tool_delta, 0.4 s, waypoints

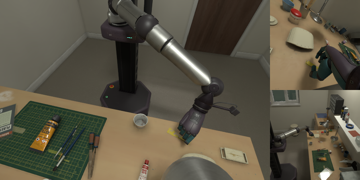R 242 588 271, 0 100 0, -60 0 -80, 16, tips 17 25 107, 17 69 108, 6 44 74, -10 40 66, -21 39 60. Camera 632, 1 73 68, 100 -1 0

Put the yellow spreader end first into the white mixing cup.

R500503550500500502501t501500500i500500501m500500500r500501500l501499500
